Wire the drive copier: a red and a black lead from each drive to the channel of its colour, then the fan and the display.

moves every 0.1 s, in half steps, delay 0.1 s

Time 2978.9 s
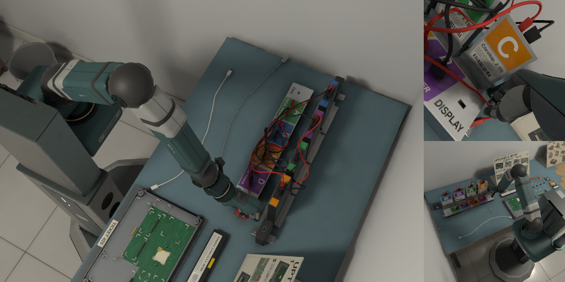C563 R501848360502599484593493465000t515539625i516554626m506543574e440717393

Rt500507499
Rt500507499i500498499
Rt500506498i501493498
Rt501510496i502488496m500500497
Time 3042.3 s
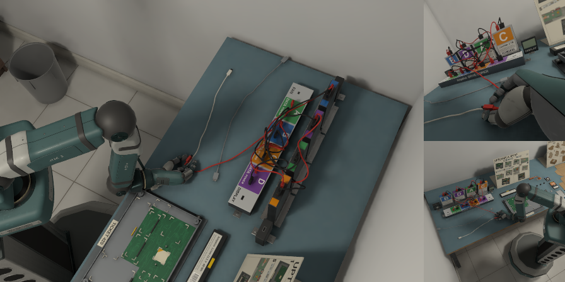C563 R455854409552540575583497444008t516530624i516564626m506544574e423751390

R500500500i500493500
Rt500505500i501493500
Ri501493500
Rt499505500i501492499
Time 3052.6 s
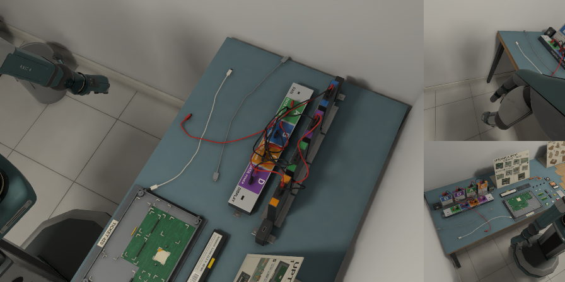C563 R373823462461590520589531533013t515527624i515567626m506544574e343692400

B486499579
B486499575
B487499571
R502500499 B488499566
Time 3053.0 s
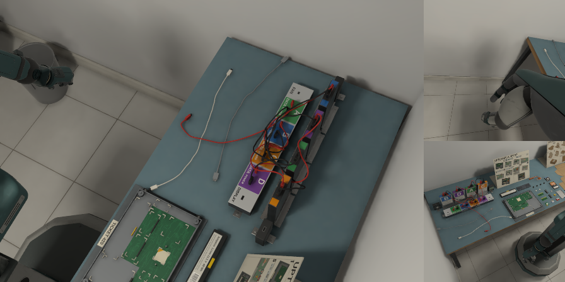C563 R343823467458590510579531553013t515527624i515567626m506544574e328692400

B490499559
B490499552
B492499545
B493499538
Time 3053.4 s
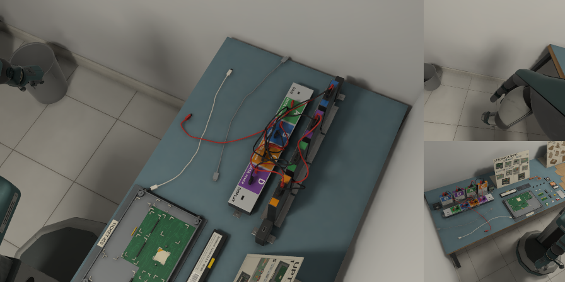C563 R321823466456590503569531566013t515527624i515567626m506544574e318692398

B495499529
R501500502 B496500520
B498500511
R502500499 B499500505
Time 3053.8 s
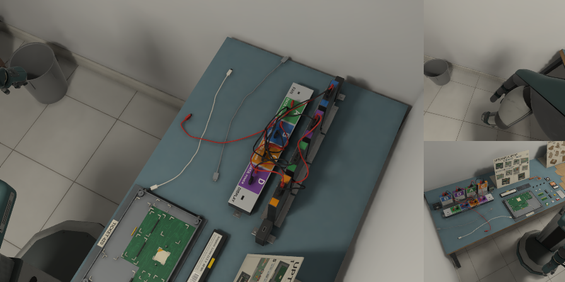C563 R311822465456590500563531571013t515527624i515567626m506544574e315692396

B500500503
hold
B502500502
B508500501
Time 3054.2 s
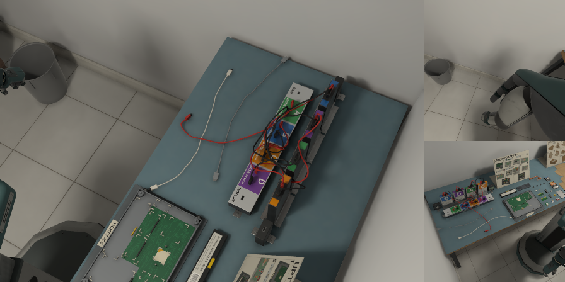C563 R311822464456590499563531571013t515527624i515567626m506544574e314692397

R501500502 B519500500
B532500500
B544500501
B553500502
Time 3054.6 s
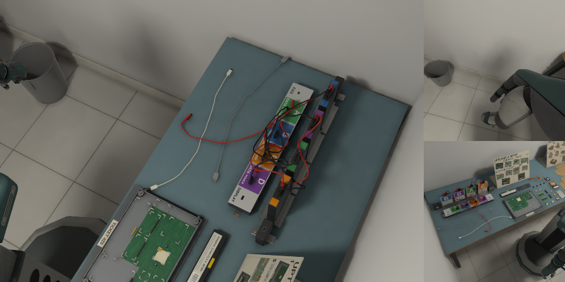C563 R312822474456590499563531571013t515527624i515567626m506544574e316692409

B559500501
B564500501
B566500501
B565500501
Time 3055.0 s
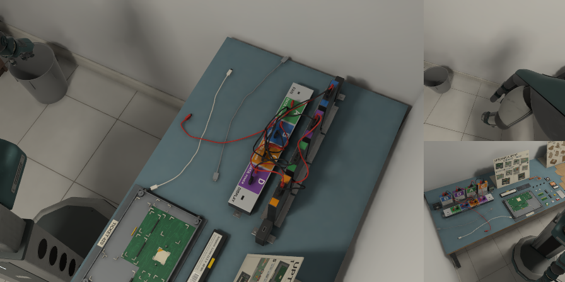C563 R314822500456590499563531571013t515527624i515567626m506544574e318692435

B562500500
B556500500
B548500500
B538500500
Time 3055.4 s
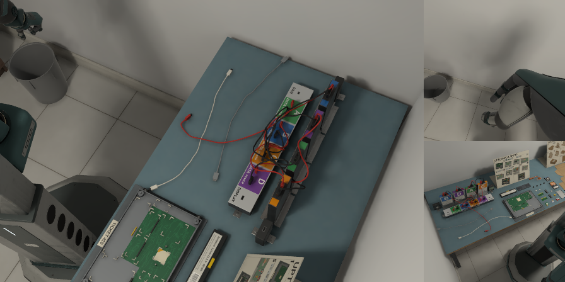C563 R317823526456590499563531571013t515527624i515567626m506544574e321692459

B527500500
B515500500
B505500498
B499500490
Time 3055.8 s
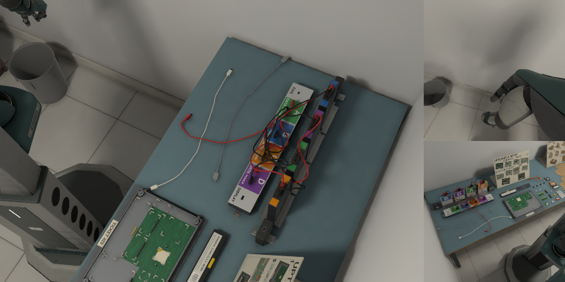C563 R317823536456590499563531571013t515527624i515567626m506544574e321692467

B499500478
R502500499 B500500465
B500500456
B500500448
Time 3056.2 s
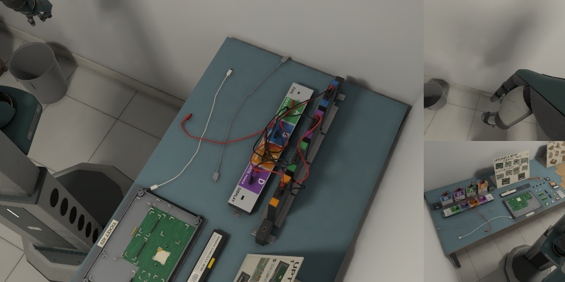C563 R326823535457590502568531567013t515527624i515567626m506544574e326692466

R502498499 B500500440
R503500501 B500500433
B500500427
B500500423
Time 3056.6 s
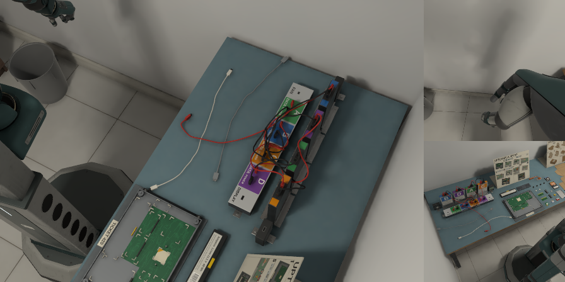C563 R349822531458590510579531553013t515527624i515567626m506544574e337692463

B500500421
B500500419
R502500499 B500500420
B500500422
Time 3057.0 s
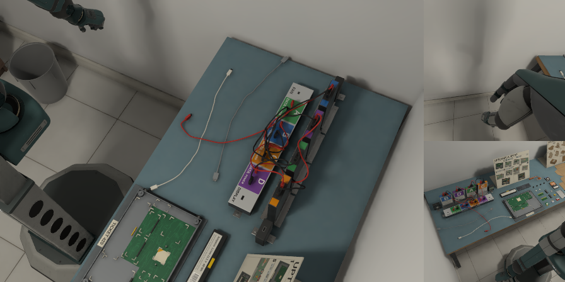C563 R377822520461590520589531533013t515527624i515567626m506544574e349692457

B500500426
B500500431
R500500500 B500500438
B500500446
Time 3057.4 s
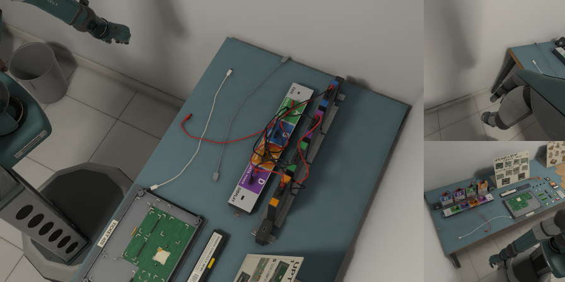C563 R399822505466590528594531513013t515527624i515567626m506544574e358692450

B500500455
R500500500 B500500464
B500500475
R499500502 B500500486
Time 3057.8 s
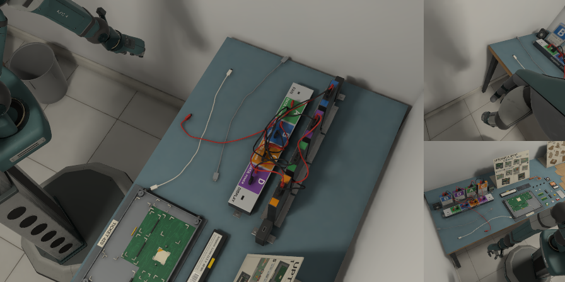C563 R410823494470590532595531501013t515527624i515567626m506544574e362692445

R497500501
hold
hold
hold
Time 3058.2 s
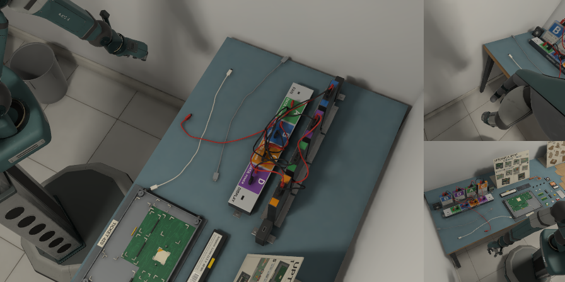C563 R411823492471590532595531500013t515527624i515567626m506544574e362692445

R528518489507512495500
R556534481517524488500
R568540471520530486500
R566538465520530486500
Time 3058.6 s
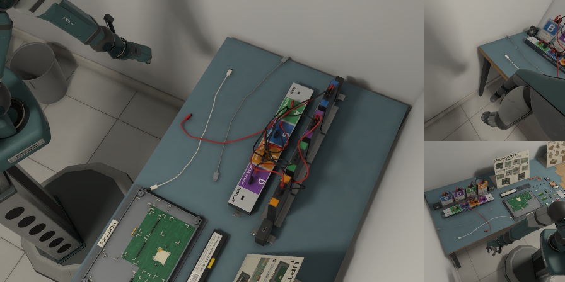C563 R418827491479589542596526491013t515527624i515567626m506544574e370696446

R560536458520530483500
R558534455520528483500
R553532450520528483500
R551528445520530483500
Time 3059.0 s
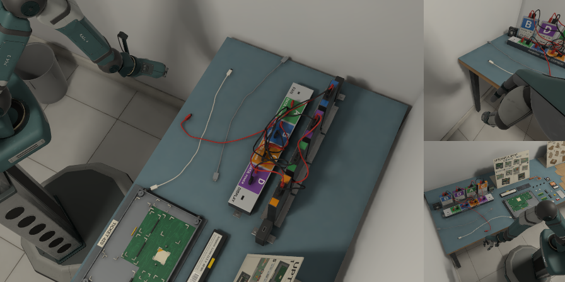C563 R431834483499583556595518474013t515527624i515567626m506544574e382704446

R544526442520528481500
R540524437520528481500
R534522434520528481500
R528520434520528481500
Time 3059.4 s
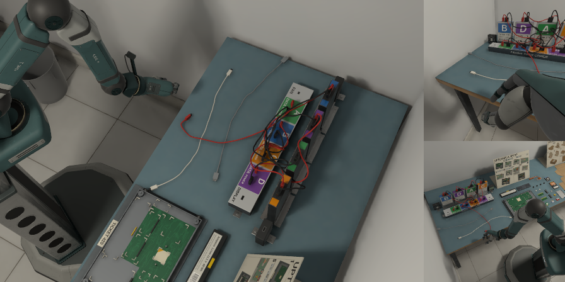C563 R441839471522572566590511457013t515527624i515567626m506544574e393714442

R521518430520526481500
R517514428520526481500
R509512427521526479500
R503512426520526478500
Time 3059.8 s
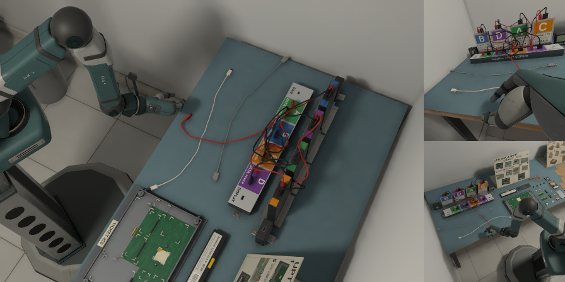C563 R446842457544557569581507442013t515527624i515567626m506544574e403726436

R495516424520524478500
R492522429517522479500
R492534454512514486500
R495540478505506494500
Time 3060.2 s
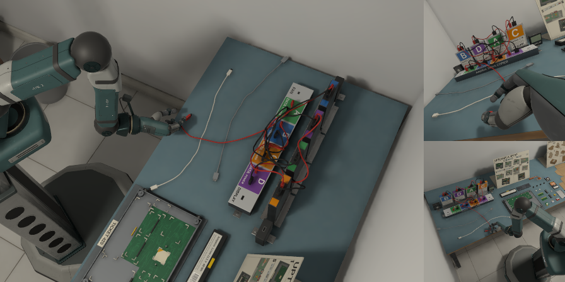C563 R446846443563540567571504430013t515527624i515567626m506544574e410741429

R497528492501502498500
R499510497
hold
hold
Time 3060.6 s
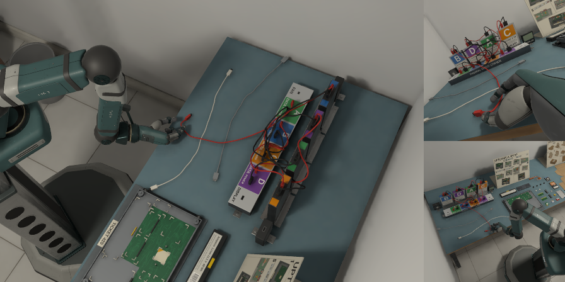C563 R445850441565538566570504429013t515527624i515567626m506544574e412746428

R518506518499496497500i500498499
R532514534499492497500t501504499i501494498m500500499
R531520533499492497500t500502500i500498500m499500500
R521520521t500503499i500496499m500500499
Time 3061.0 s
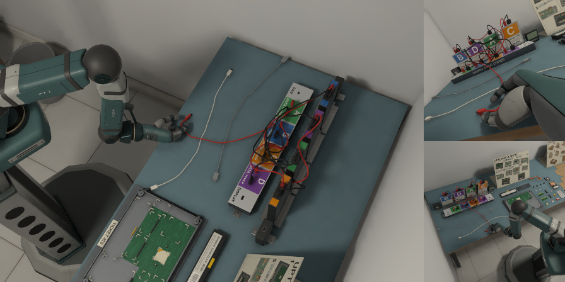C563 R450852446563538568573502431010t515528624i516564625m506544574e412748432

R510512512t501506499i501494499m500500497
Rt501510498i502489497
Rt501509498m500500497
R500502500500500500500t499497501i499503501m500500502
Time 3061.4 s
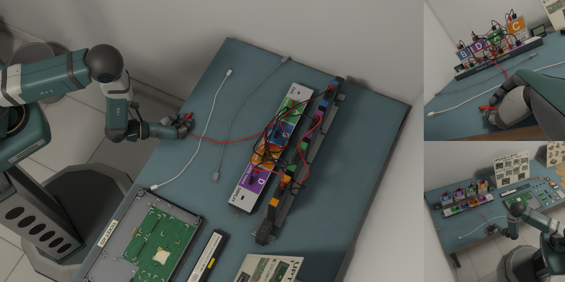C563 R452854448562537569574502433000t516535623i517557623m506544572e412750432

Rt499500500i499500500m500500501
Rt500504499i500496499m500500498
Rt501508498i501492498m500500497
Rm500500497
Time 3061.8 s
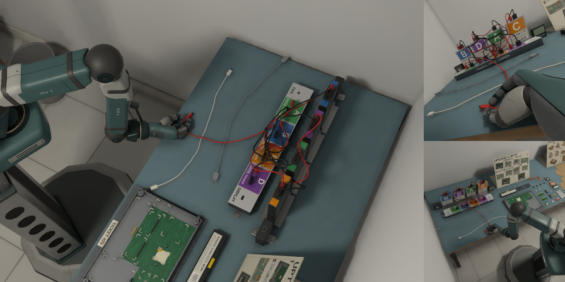C563 R452854448562538569574502433000t515536623i516556623m506544571e412750432

Rt501506498i501494498m500500497
Rt500507498i501494498m500500497
Rm500500497
Ri501494498m500500497
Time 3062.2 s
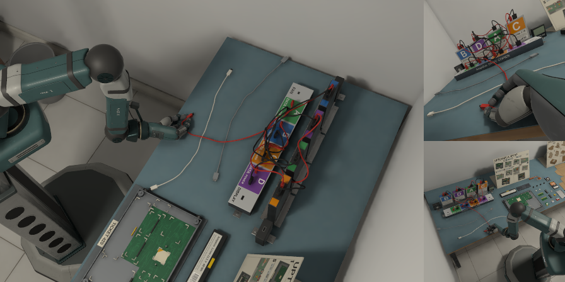C563 R452854448562538569574502433000t516537623i516555624m506544568e412750432

hold
Rm500500497
Ri501494498
Rm500500497
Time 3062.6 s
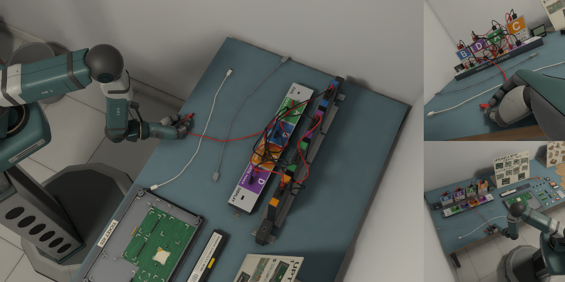C563 R452854448562537569574502433000t515537623i517555624m506545565e412750432

Rt501507498i501494498
hold
Ri501494498
Rt500502500i500499500m500500501
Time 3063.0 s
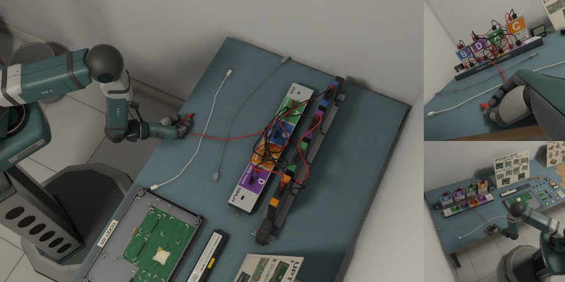C563 R452854448562537569574502433000t516537623i517554624m506545563e412750432

Rm500500502
Ri500498500m500499503
R500498500i500498500
R503482499
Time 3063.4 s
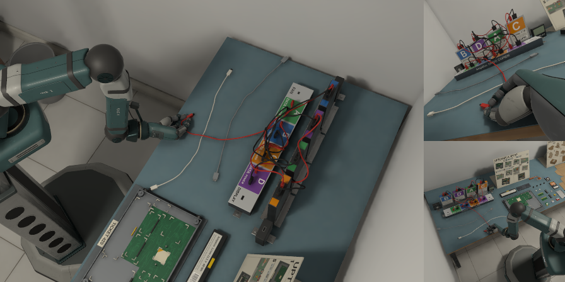C563 R452854448562537569574502433000t515536623i516555624m506544565e412750432

R506464496
R513448486493502501500t500503499
R519444480486500502500i500497499
R520454478476498504500
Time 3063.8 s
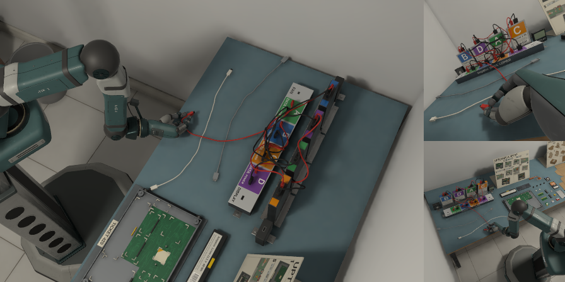C563 R454846446562540567573500432000t515536623i516555625m506544566e409738430

R516472477468494507500
R511484477464492509500
R511490477463490508500
R507490477463490508500
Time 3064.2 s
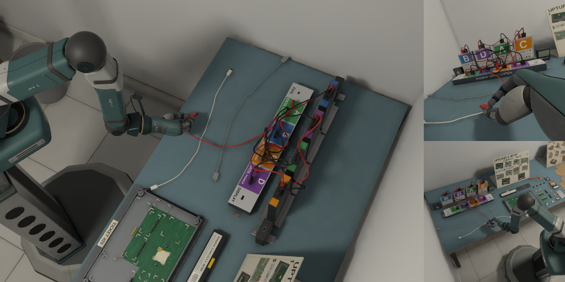C563 R456841441557558558577488437000t515537623i516555625m506544566e405728426

R505490476464490509500
R503490475466488510500
R502488474464488509500
R499488475466486510500
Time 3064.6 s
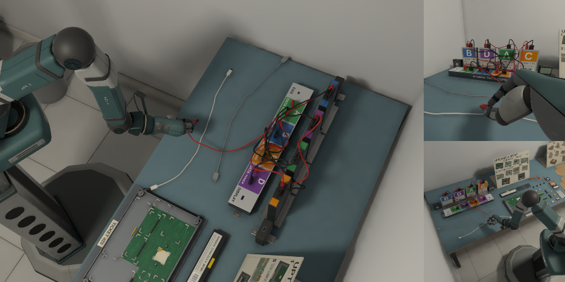C563 R457840435548575545583478448000t515537623i516555625m506544566e401720423

R497488474466486510500
R496486471465486512500
R494486471467484513500
R492484471467484513500
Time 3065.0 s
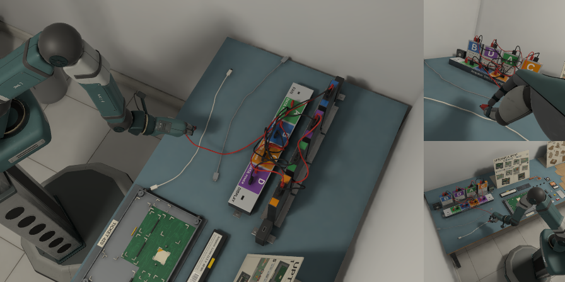C563 R456838428538588529589474464000t515537623i516555625m506544566e395712420

R490484471468482511500
R488482470468482511500
R485482471469482514500
R484480470471482515500
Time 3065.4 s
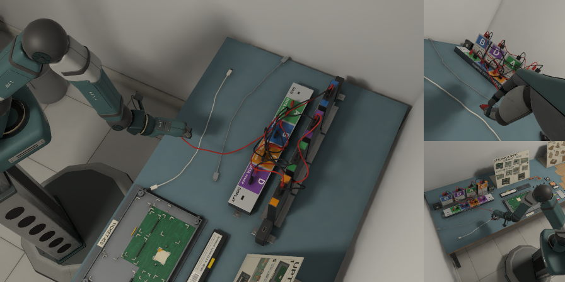C563 R453835422527596511595475482000t515537623i516555625m506544566e389705418

R483480472471482513500
R489488481482488509500
hold
hold
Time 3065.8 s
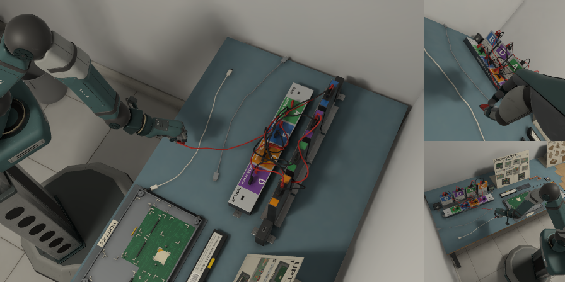C563 R450832416519598498598481496000t515537623i516555625m506544566e385702417

hold
hold
B506500499
B515500499
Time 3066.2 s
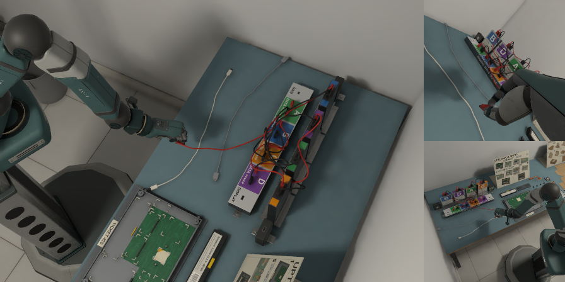C563 R450831416519598498598481496000t515537623i516555625m506544566e385702417

B527500500
B537500500
B547500500
B554500499
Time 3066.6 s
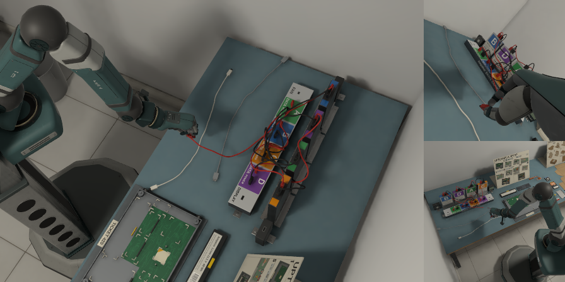C563 R463831425519598498598481496000t515537623i516555625m506544566e397702425

B560500499
B565500499
B568500499
B568500499
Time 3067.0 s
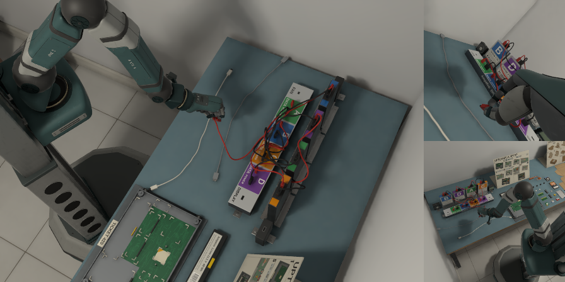C563 R485832440519598498598481495000t515537623i516555625m506544566e419702441

B567500499
B563500500
B558500500
B552500500
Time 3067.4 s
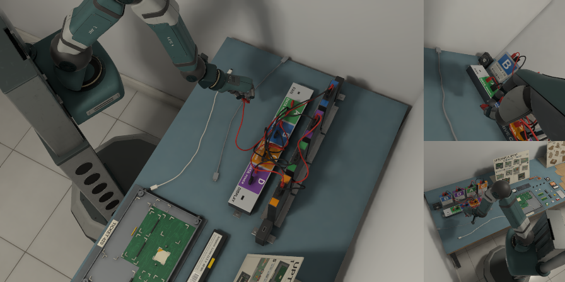C563 R507832456519598498598481495000t515537623i516555625m506544566e441702456

B544500499
B535500499
B524500500
B513500500
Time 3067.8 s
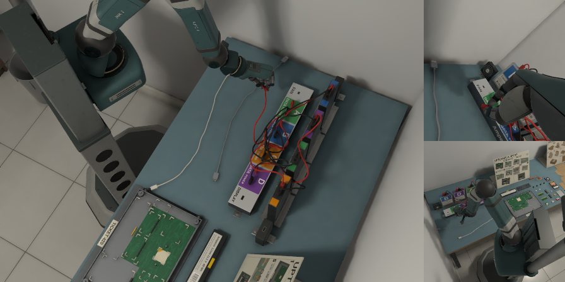C563 R520832465519598498598481495000t515537623i516555625m506544566e454702465

hold
hold
hold
hold
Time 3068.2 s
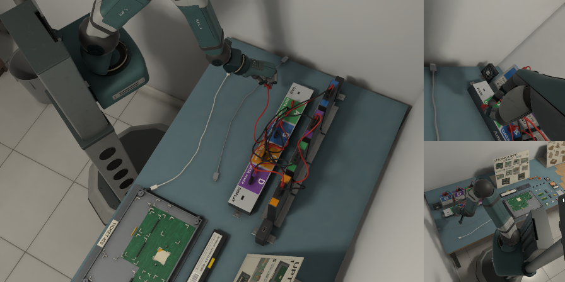C563 R521832465519598498598481495000t515537623i516555625m506544566e455702466

hold
hold
R499500479497504501500
R496500458497506501500
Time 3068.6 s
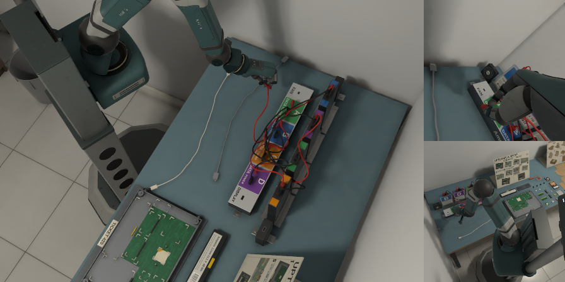C563 R521832464519598497598481494000t515537623i516555625m506544566e455702465

R493498437495510502500
R490498424494512504500
R484500408492514503500
R477500396491516505500t500503500
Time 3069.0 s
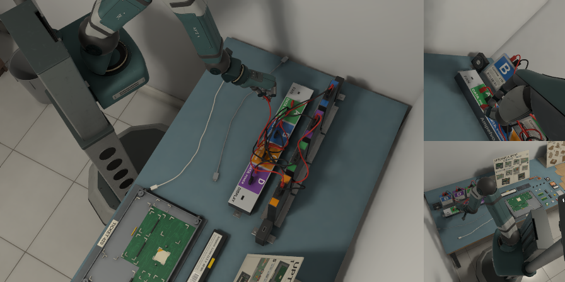C563 R518831448516598491598483487000t515537623i516555625m506544566e453701459

R471500390490518506500
R466498390492518507500t500504499i500496499m500501499
R461498392492518507500t500505499i501495499
R455500394490516506500
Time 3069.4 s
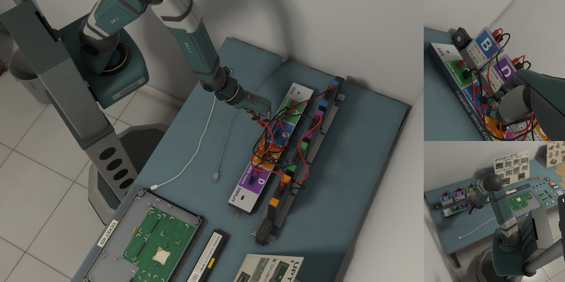C563 R511831426510598485596486475000t515537624i516555625m506544565e450700449

R450500396490516506500m500500501
R444498400492518507500t501505498i501495498
R440498403494518508500m500499502
R438498403494518508500
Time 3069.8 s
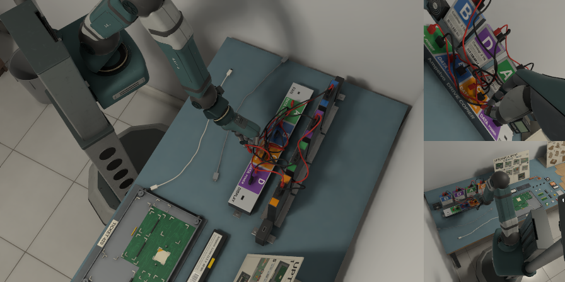C563 R500831405503598479593489464000t515538623i517553624m506544566e444700440

R436498403494518508500i500496499
R440498403495518506500
R467500402497516505500t500505499
R496504407501514503500
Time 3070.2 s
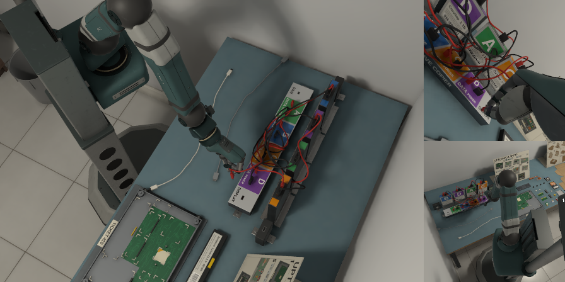C563 R489831385496597476588492453000t515538623i517552625m506544567e439701432

R522514426504512500500
R536522448505508498500
R534528472505506498500
R523530489504504500500
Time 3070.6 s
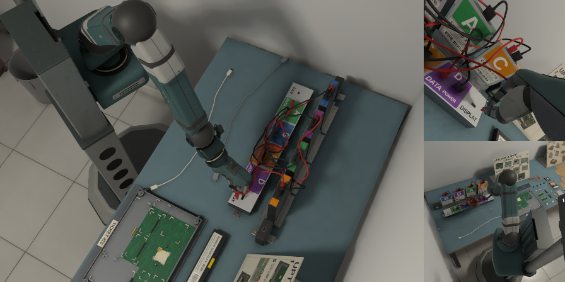C563 R496835374495598481585494447000t515539624i517552625m506544567e443707426

R512520499
R504506502500500500500
hold
hold
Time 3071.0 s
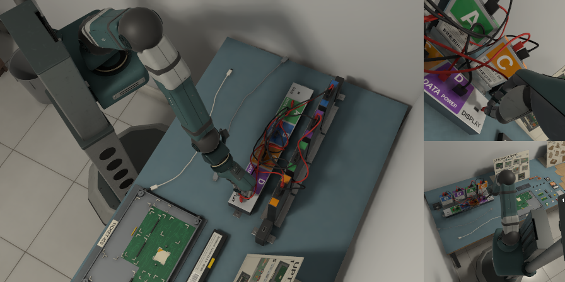C563 R497838374495598482584495447000t515539624i517552625m506544567e444709425

R502500501506504501500
R504500502514510502500
R504500502518512504500
R505500504518512504500
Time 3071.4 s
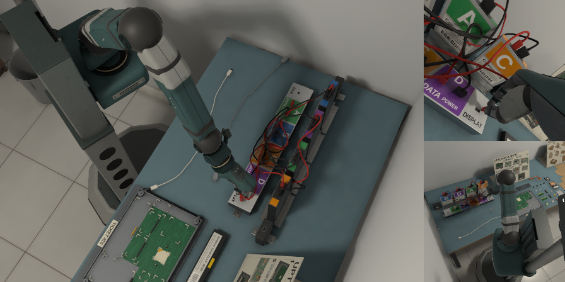C563 R497838374492599490581501442000t515539624i517552625m506544567e444709425

R505500504518512504500
R505498503517512506500
R502498501512508503500
hold
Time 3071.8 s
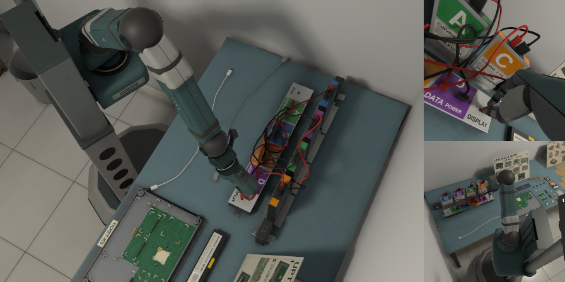C563 R498838375489599502576510436000t515539624i517552625m506544567e445710425

hold
hold
R500502500498498499500
R502502501496496498500
R501502503495494497500
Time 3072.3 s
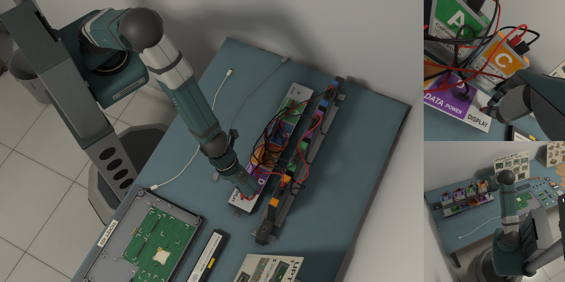C563 R498838375489599501577509436000t515539624i517552625m506544567e445710425

R501502503493494497500
R502500501495494497500
R502500501495496497500
R499500502
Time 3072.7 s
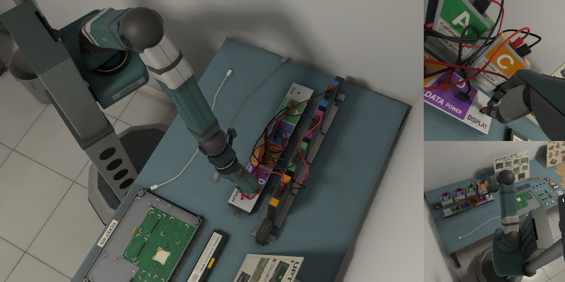C563 R499838375490599497579505439000t515539624i517552625m506544567e445710425

R499500502498498499500
hold
hold
R499498497504504502500
